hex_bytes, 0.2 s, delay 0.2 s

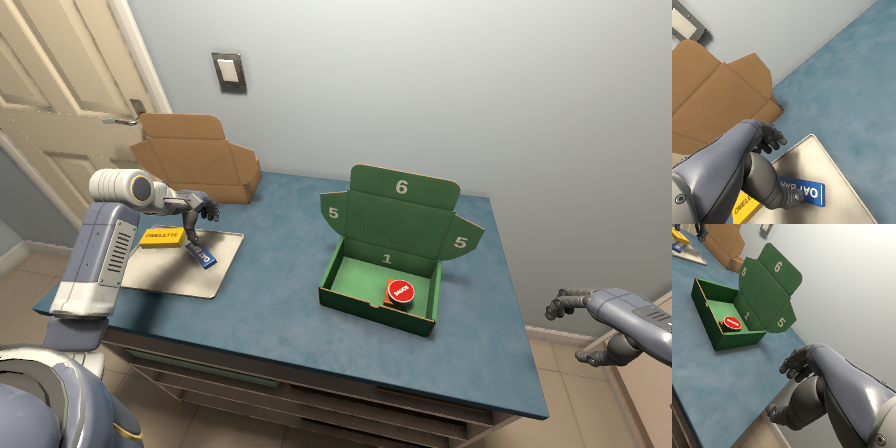R 363 437 196, -6 98 20, -26 -21 94, 49, tips 15 15 124, 21 79 125, 4 79 126, -12 79 122, -28 81 109. L -320 506 491, 0 100 0, -18 0 -98, 69, tips 15 -4 125, 21 -89 125, 4 -89 126, -12 -89 122, -27 -91 109. Base. Head 12 45. Camera 1464, 0 71 71, 100 0 0

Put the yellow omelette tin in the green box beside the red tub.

8008008008008008007DE8008008008008008008008008008008008008008008005DE79684781081472845F800800800800800800800800800800800800800800800800800800800800
